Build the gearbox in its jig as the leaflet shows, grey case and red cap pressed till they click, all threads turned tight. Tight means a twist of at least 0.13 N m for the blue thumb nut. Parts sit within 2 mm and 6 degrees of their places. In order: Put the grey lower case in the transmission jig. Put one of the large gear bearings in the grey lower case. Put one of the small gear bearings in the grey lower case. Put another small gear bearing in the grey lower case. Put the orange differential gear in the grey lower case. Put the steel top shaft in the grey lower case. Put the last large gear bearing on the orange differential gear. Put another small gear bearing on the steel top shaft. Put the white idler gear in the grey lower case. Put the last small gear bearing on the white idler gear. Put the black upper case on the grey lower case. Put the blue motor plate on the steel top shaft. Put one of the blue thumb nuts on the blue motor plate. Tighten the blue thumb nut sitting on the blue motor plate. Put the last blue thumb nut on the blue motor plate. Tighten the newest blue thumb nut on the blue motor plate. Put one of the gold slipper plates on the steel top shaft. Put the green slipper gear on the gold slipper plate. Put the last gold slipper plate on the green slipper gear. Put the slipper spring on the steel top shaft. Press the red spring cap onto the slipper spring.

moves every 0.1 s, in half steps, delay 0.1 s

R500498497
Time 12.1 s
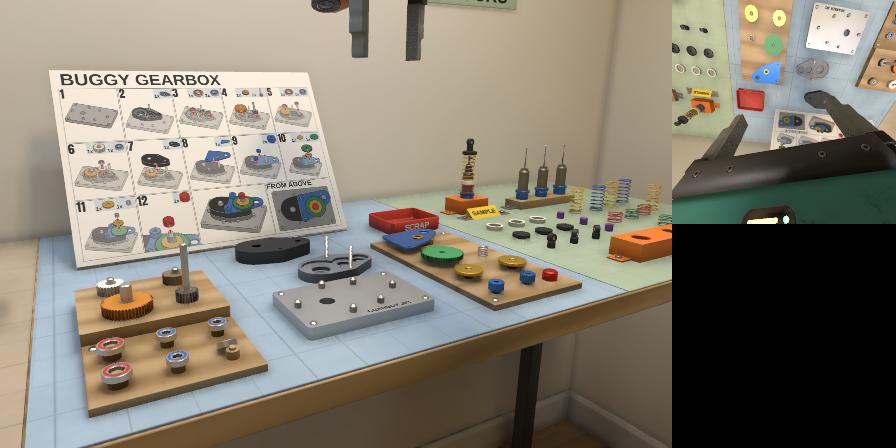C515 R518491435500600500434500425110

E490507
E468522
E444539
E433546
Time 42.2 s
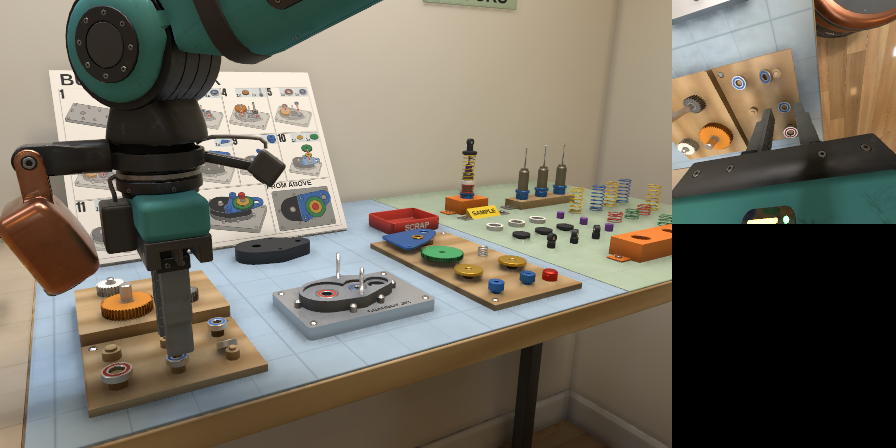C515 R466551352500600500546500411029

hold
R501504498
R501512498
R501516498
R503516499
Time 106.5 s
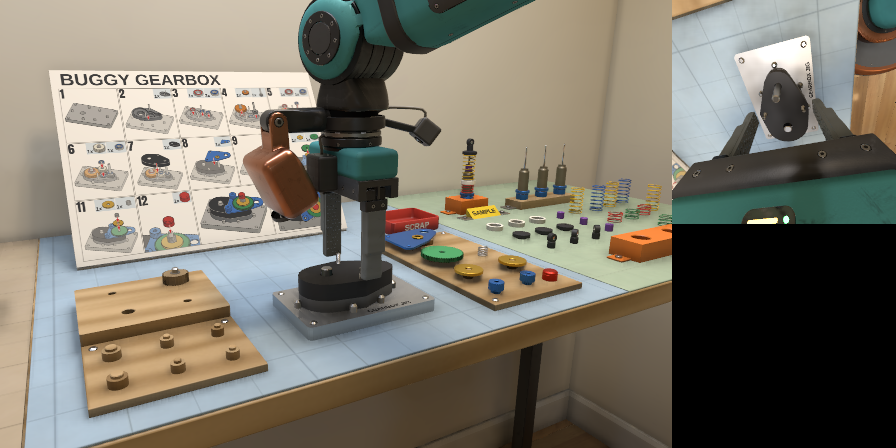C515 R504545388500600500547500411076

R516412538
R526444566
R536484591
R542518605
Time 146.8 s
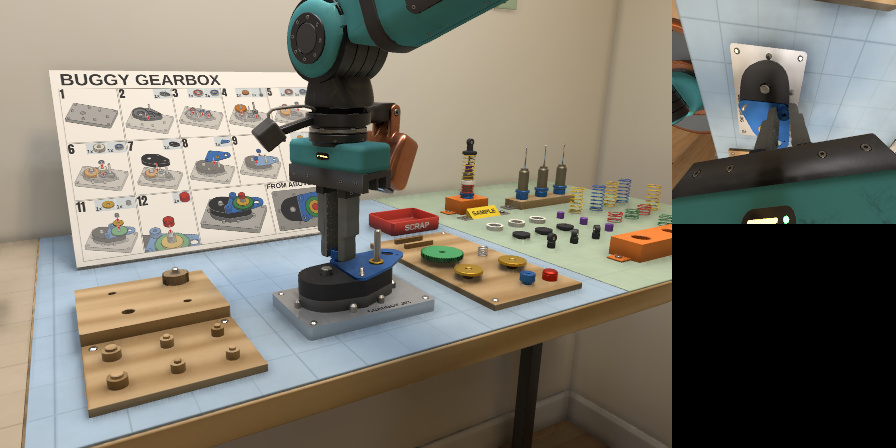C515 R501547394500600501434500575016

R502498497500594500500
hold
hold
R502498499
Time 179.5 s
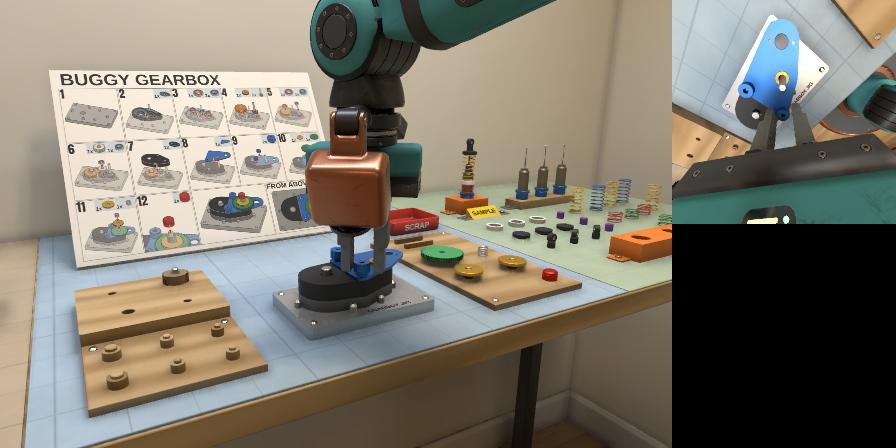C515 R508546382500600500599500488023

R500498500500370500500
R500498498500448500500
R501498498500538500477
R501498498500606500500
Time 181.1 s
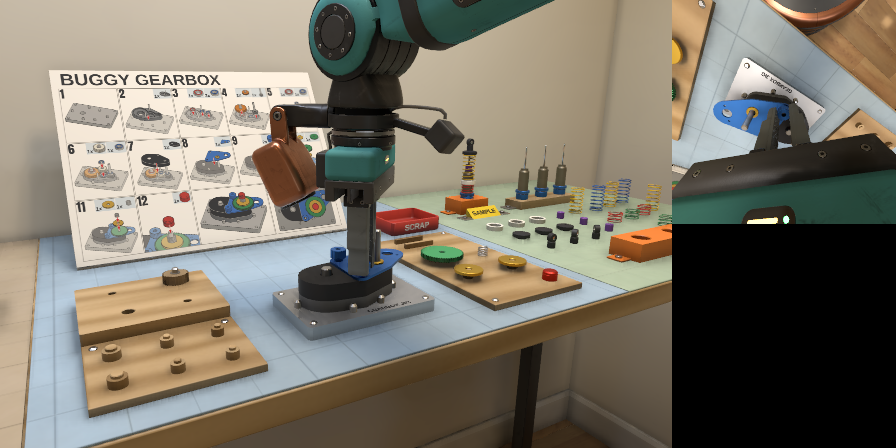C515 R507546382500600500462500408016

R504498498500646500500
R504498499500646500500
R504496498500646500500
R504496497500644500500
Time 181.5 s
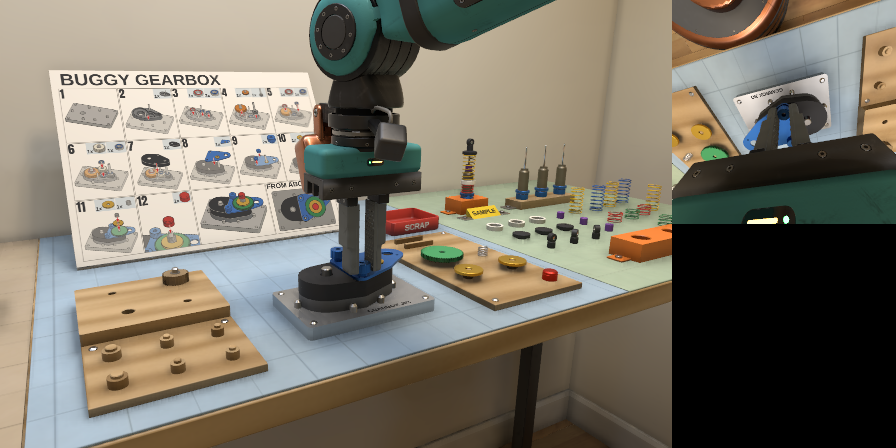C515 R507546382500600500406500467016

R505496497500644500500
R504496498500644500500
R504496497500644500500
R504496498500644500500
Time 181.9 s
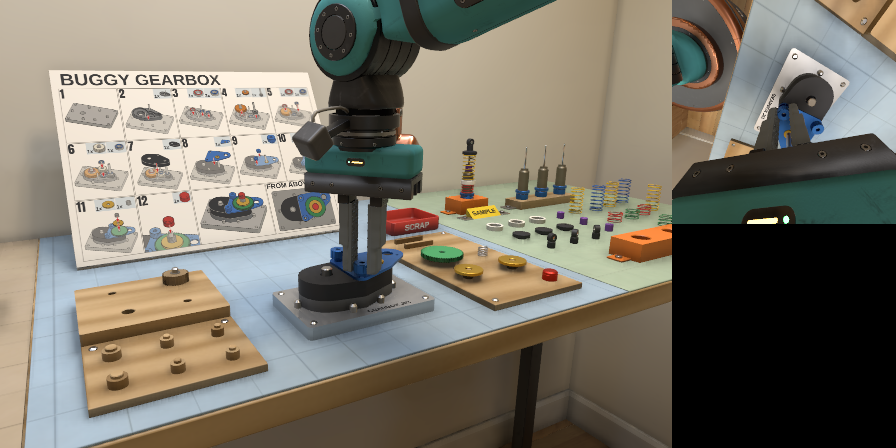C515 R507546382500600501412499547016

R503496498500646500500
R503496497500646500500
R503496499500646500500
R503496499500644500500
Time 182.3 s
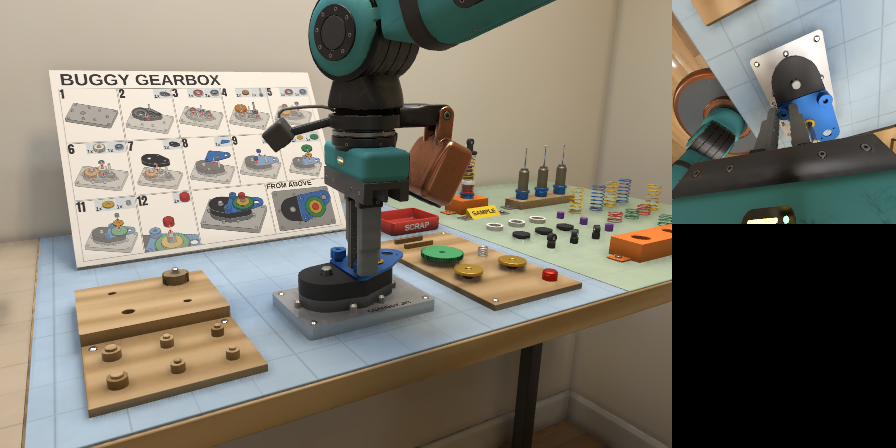C515 R507546382500600501476500597016

R502496498500636500500
R502496500500598500500
R502496499500554500500
hold
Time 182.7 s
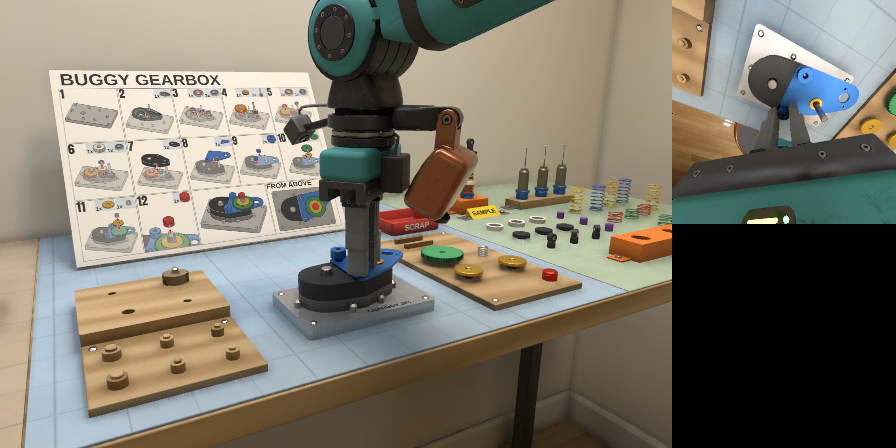C515 R507546382500600500544500590016

hold
hold
hold
R502496499500454500510
R502496499500408500507
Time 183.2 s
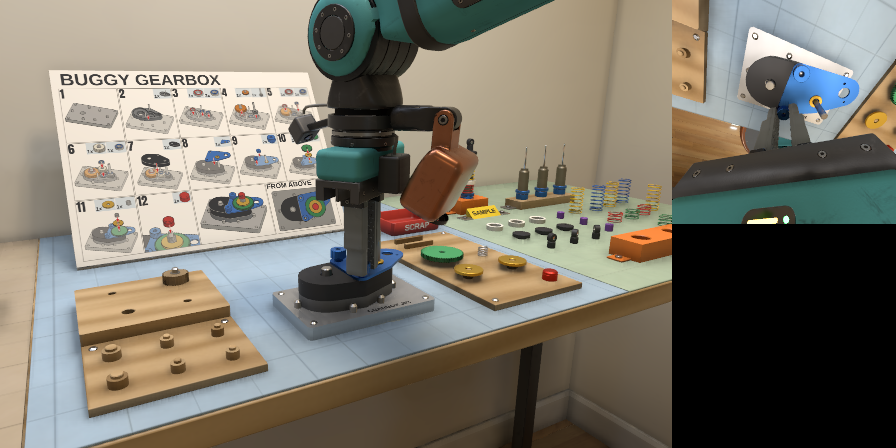C515 R507546382500600500549500587016

R502496499500372500500
R502498499500360500500
R502498498500356500500
R502498498500356500500
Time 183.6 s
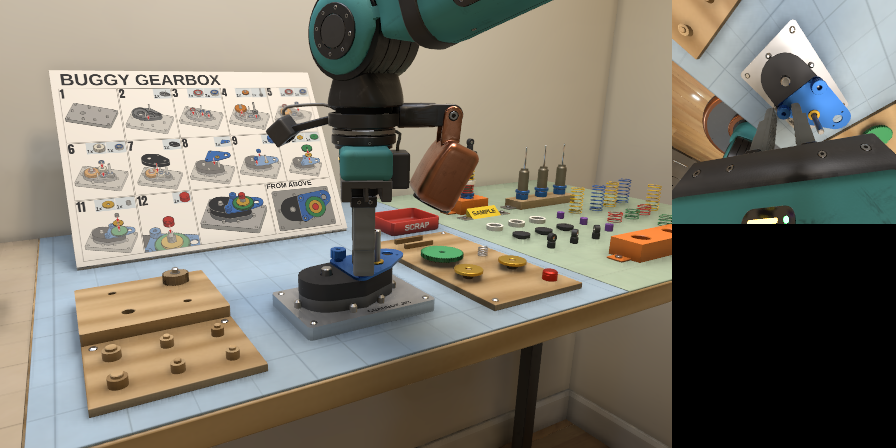C515 R507546382500600500490500599023

R503498499500356500500
R501500498500356500500
R501500499500356500500
R502498499500370500500
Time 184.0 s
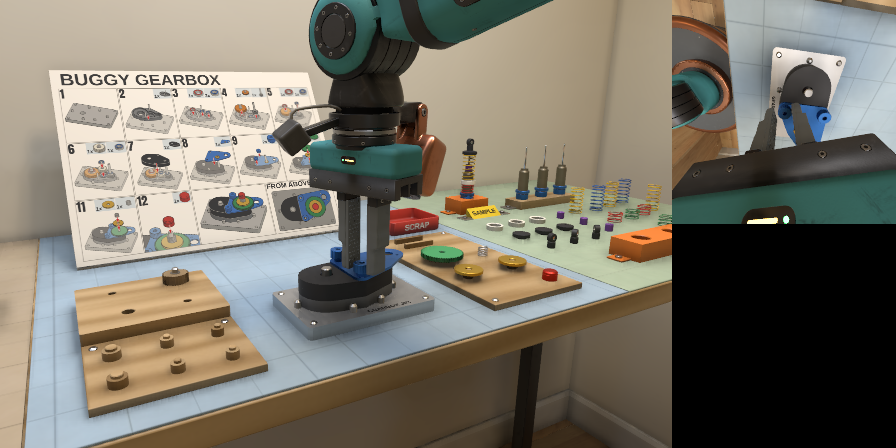C515 R508546382500600500419500559023

R502498499500444500500
R502498500500528502477
R502498500500592502500
R504498499500620500500
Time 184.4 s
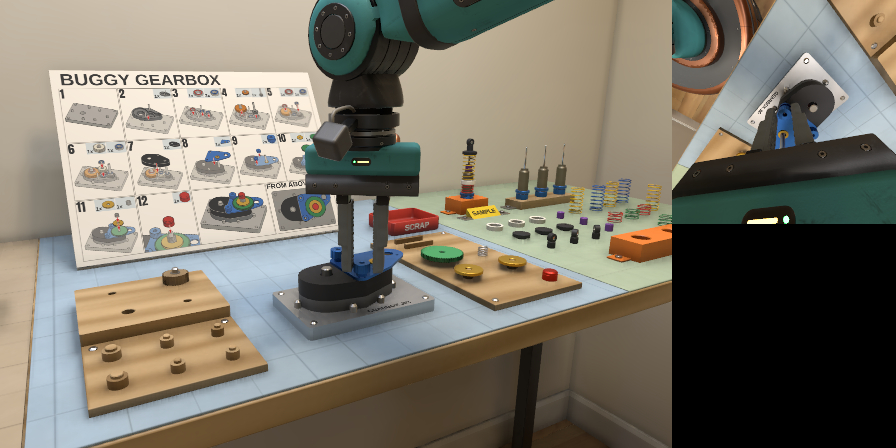C515 R507546382500600500402500520017

R504498499500630500500
R503498498500632500500
R503498497500632500500
R502498497500626500500
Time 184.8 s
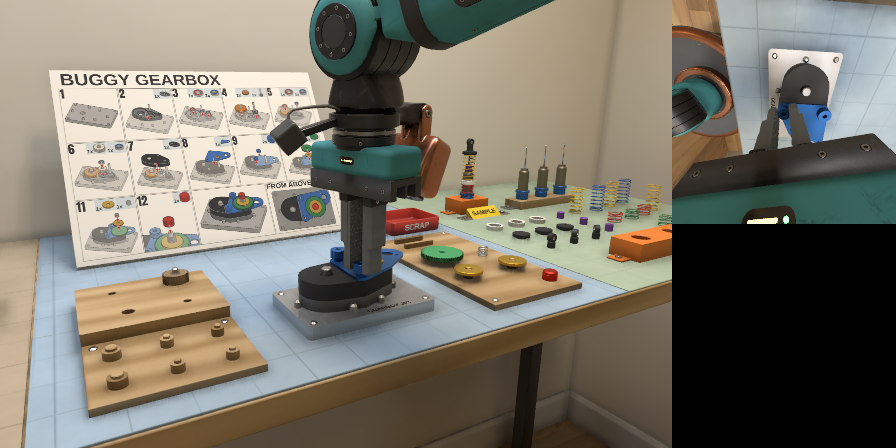C515 R507546382500600500438500578016

R501498498498592499500
R503498499498552499500
hold
R502498498500508500500
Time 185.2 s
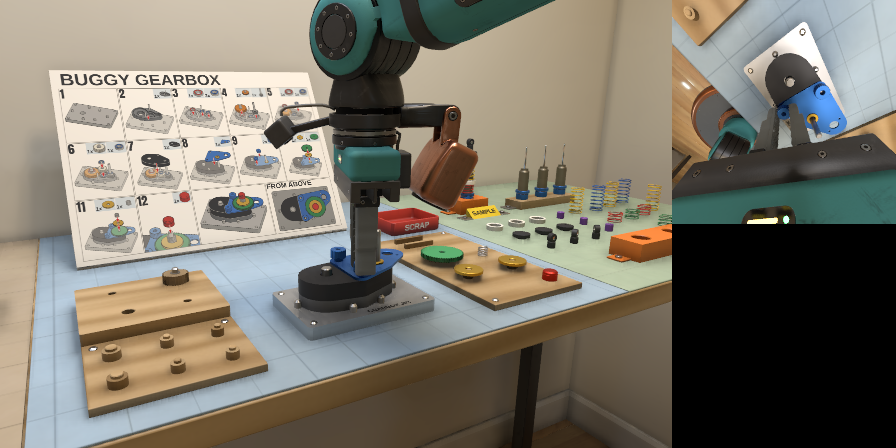C515 R507546382500600500489500599016

hold
hold
R502496498500504500510
R502494498500502500507
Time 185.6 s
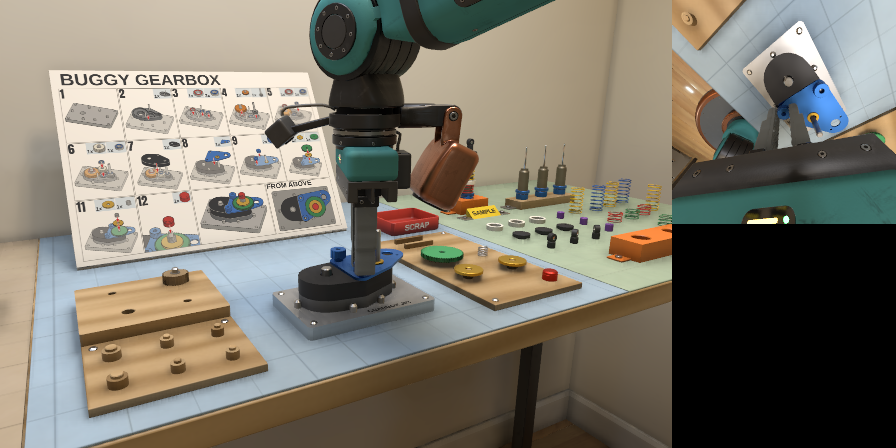C515 R507546382500600500491500600016

R502482498500502500500
R502468500500500500500
R508440505500492500500
R519420512500484500507
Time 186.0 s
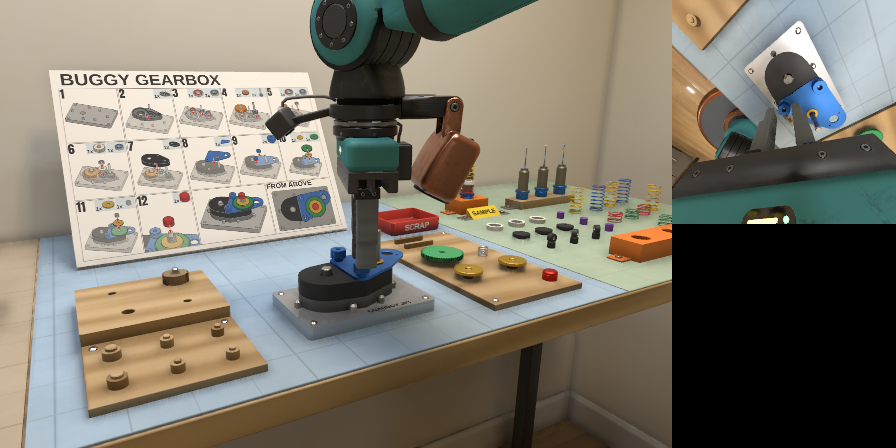C515 R508543382500600500492500600023

R545434530500476500500
R573468549500470500505
R595512565500470500500
R604538570500472500505
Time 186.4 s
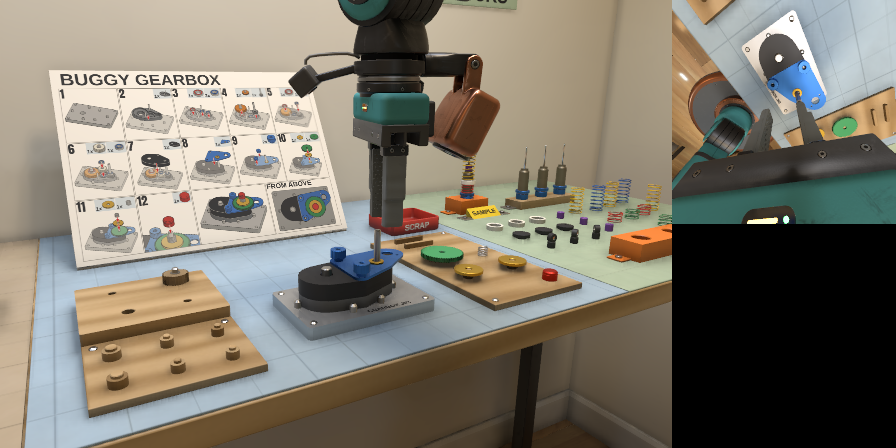C515 R515534388500600500478500597035

R609552573500474498500
R608558573502476499504
R600558567503478499500
R586556556503480499500
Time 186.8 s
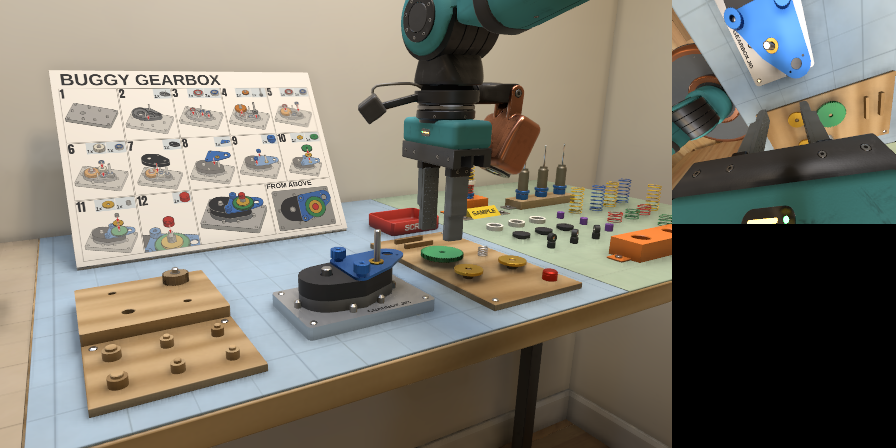C515 R533542400500600499463500593044

R558548537501484498500
R533540519501488498500
R513526506
hold
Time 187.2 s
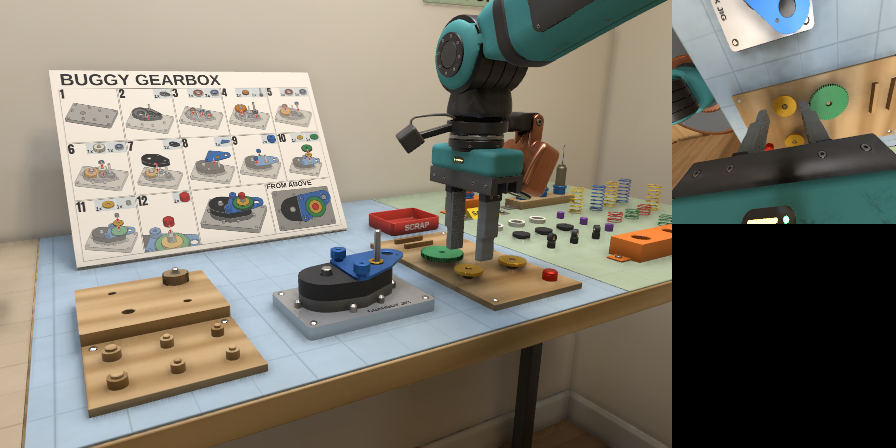C515 R542550406500600499455500589044

R503504499
hold
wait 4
R498500499
hold
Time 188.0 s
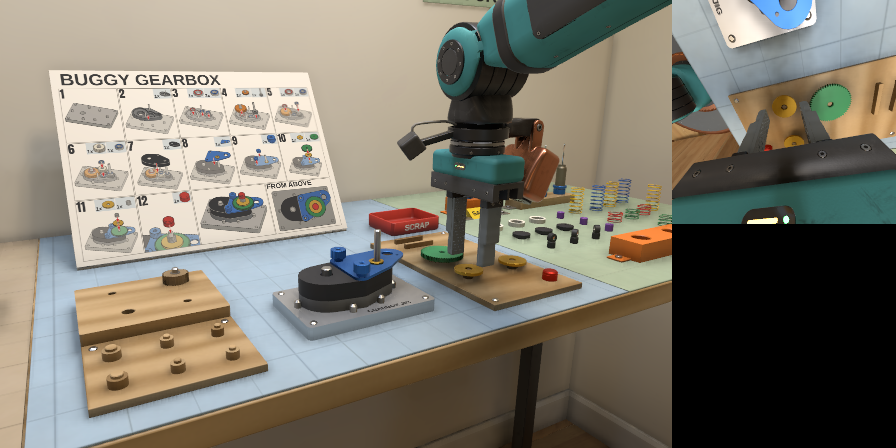C515 R542552406500600500455500589044

hold
hold
R503506499
R503514499
R503520499
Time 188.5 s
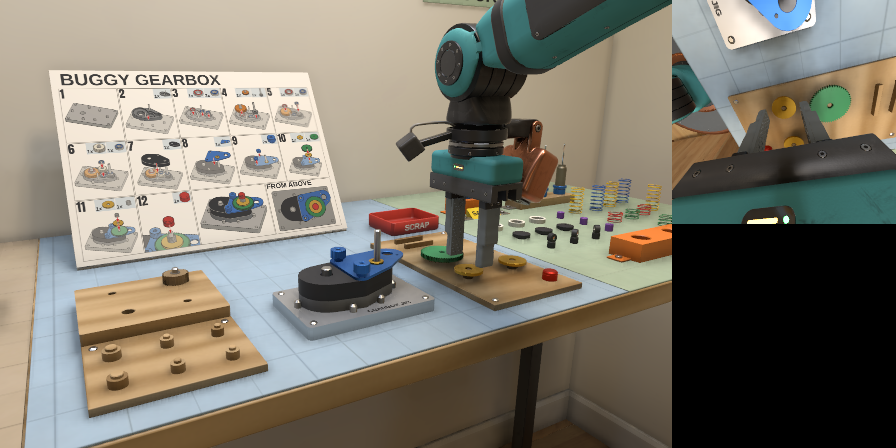C515 R542552406500600500454500589044

R501520498
hold
R501506498
hold
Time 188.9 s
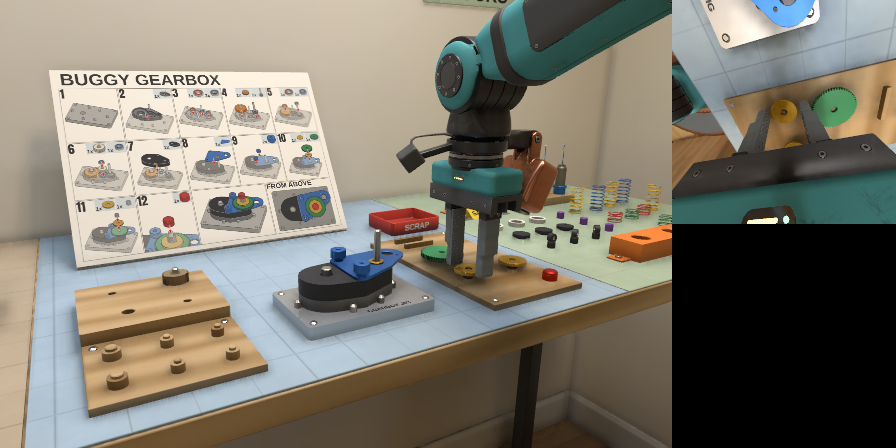C515 R542555406500600500455500589044

R501500498500500500483
hold
hold
hold
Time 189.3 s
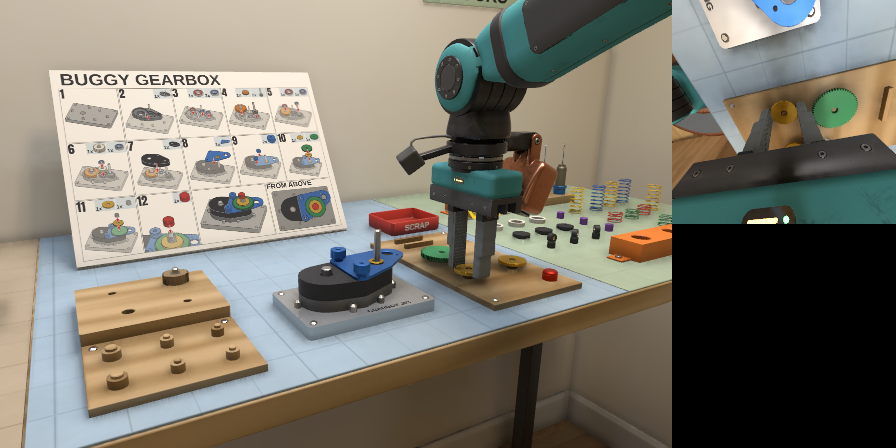C515 R542556406500600500455500589035

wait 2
R501488498
R496474495
R477454488
R454440476
R429432464
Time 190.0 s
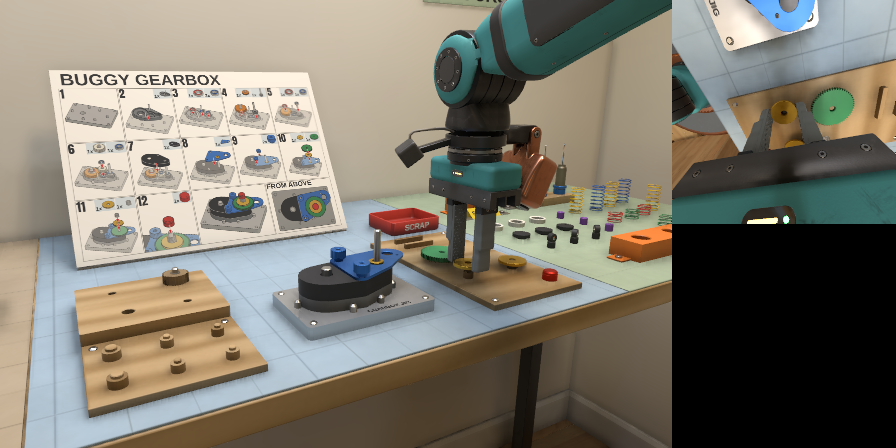C515 R541553406500600500455500589035

R411432455
R400434449
R398438450
R406448452
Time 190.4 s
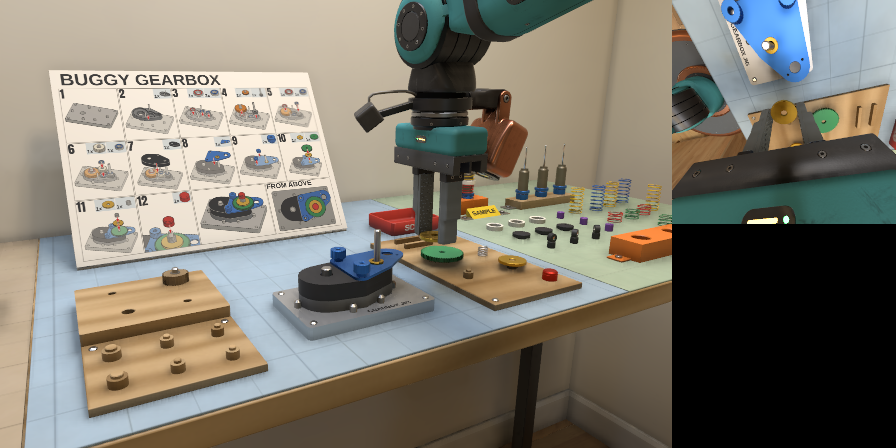C515 R528542400501600500455500589035

R418460458
R446484470
R471504485
R490512493
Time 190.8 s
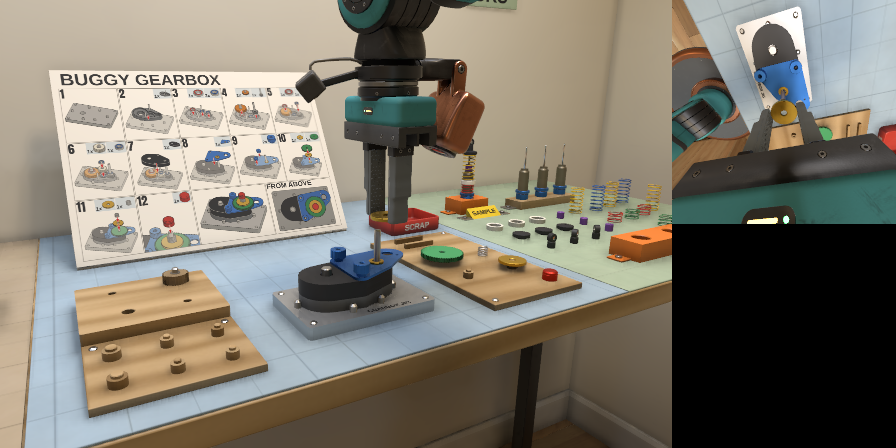C515 R513535393501600500454500589035

hold
hold
hold
R500504500
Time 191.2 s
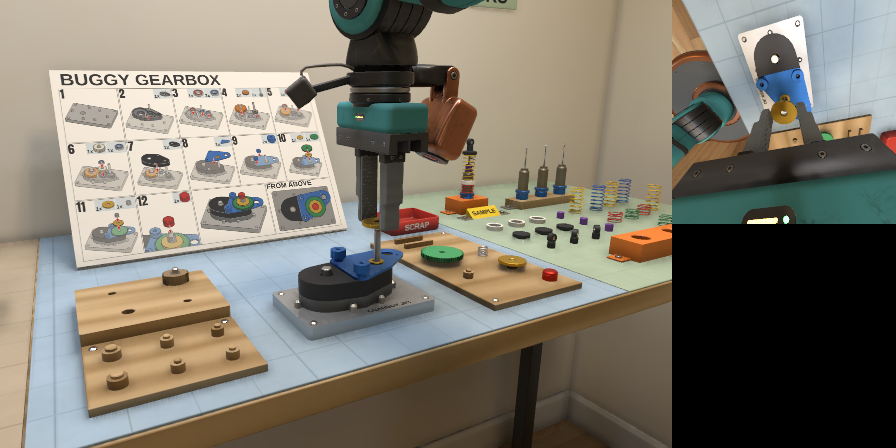C515 R512536392500600500455500589035

R500510500
R500520500
R501528498
R501538498
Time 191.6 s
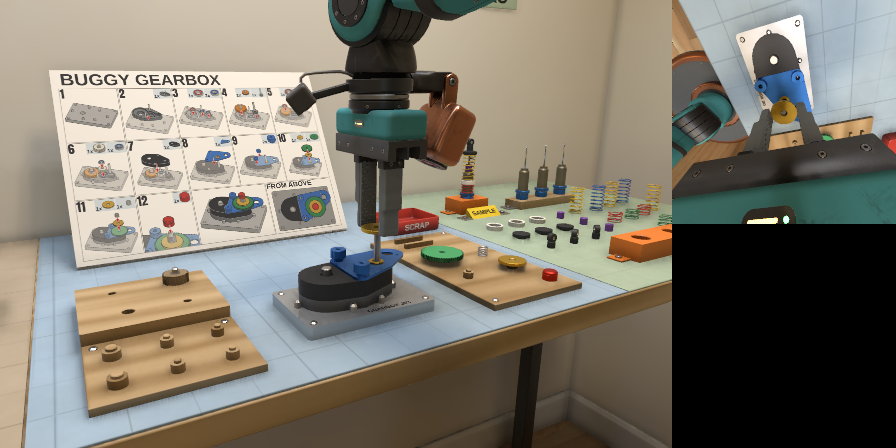C515 R512539392500600500454500589035

R501544498502500501500
R503538499
R503528499
R503516499
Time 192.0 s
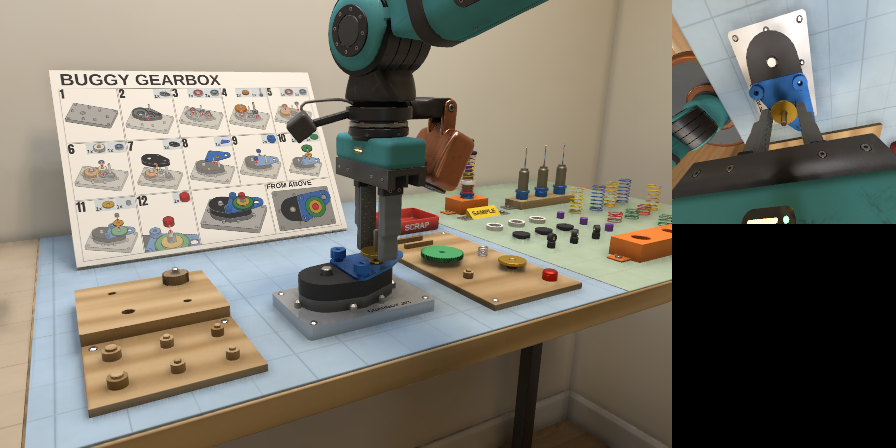C515 R512546392500600500454500589035

hold
hold
hold
R501498498500500500510
R500498500500500500505
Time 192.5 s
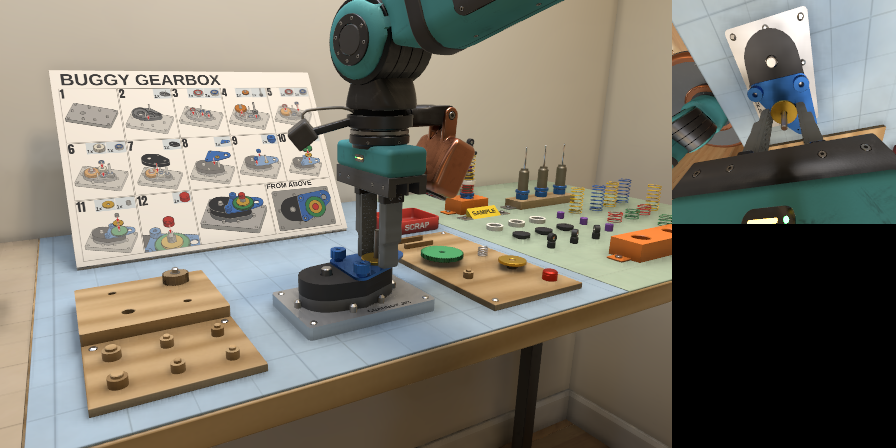C515 R512547392500600500454500589035

hold
hold
R501490498
R501480498
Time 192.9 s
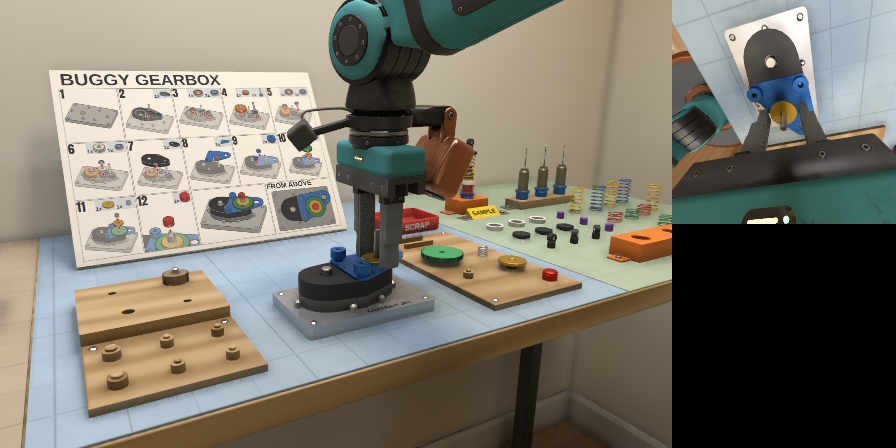C515 R512547392500600500454500589040

R501456498
R501430498
R509410505500500500503
R518402518
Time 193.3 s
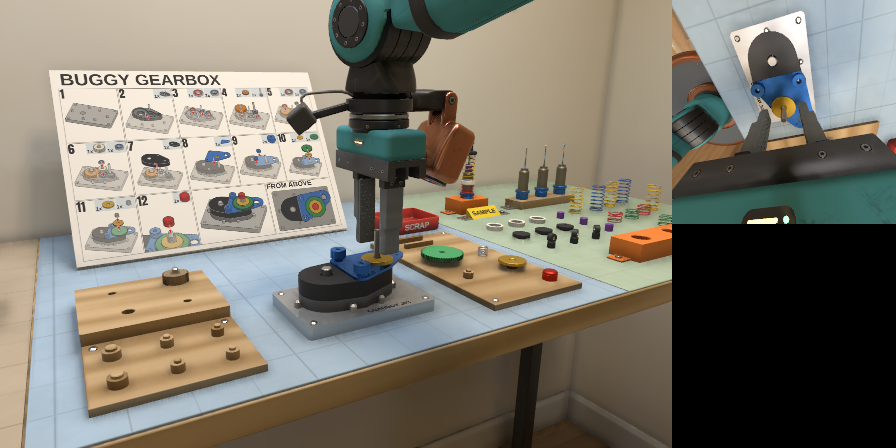C515 R512541392500600500455500589040

R536428539500500500506
R554474561
R567520579500500500506
R574548587
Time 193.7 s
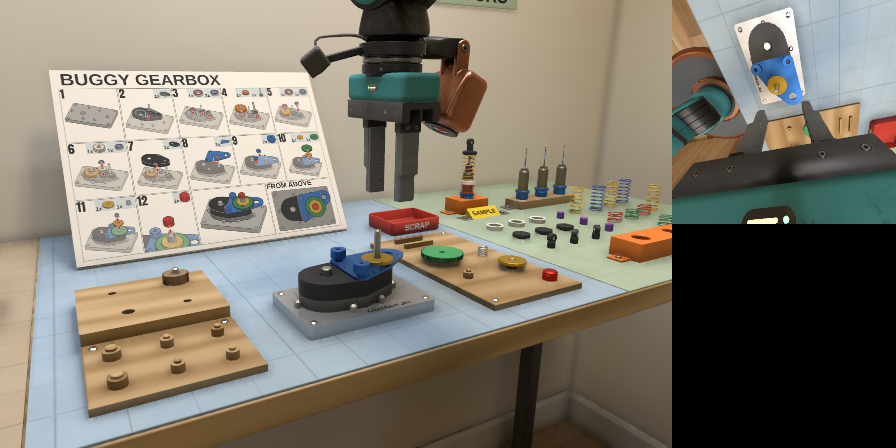C515 R517529397500600500454500589049

R577562591500500500505
R579568588
R571570581501500498505
R558570566
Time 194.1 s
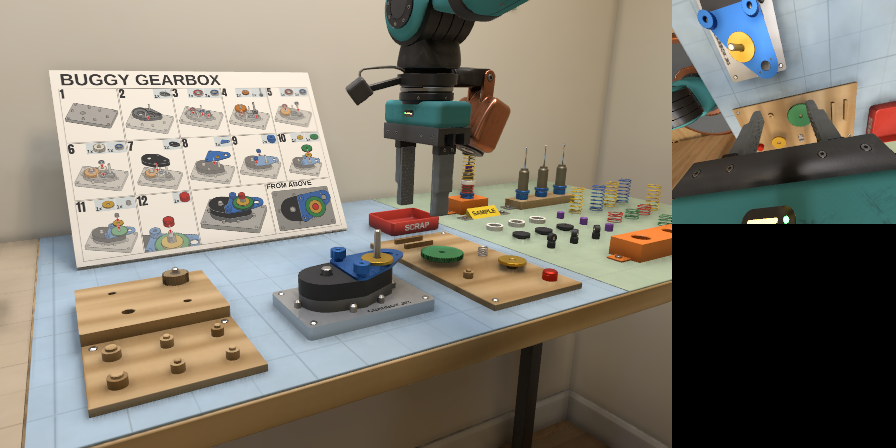C515 R529538412499600499454500589060

R542562546
R524550523
R511534510
hold
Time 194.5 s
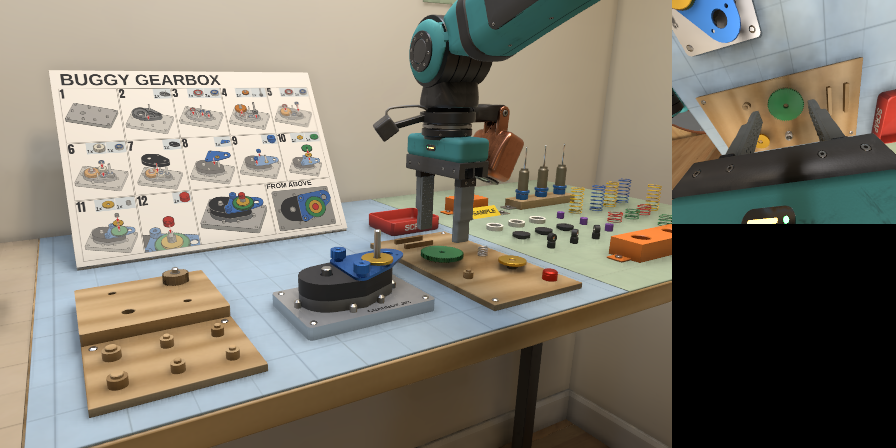C515 R537549422500600499454501589065

hold
hold
hold
R501508498
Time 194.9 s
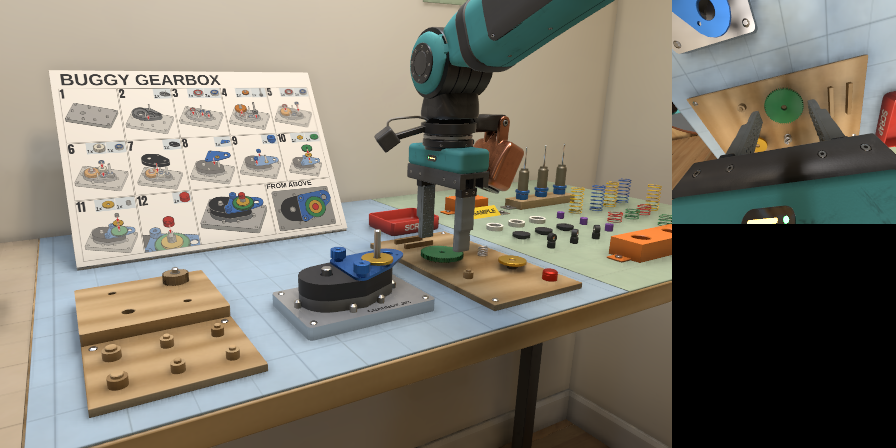C515 R537551422500600500454500589065

R501516498
R501522498
R501522498
R501514498
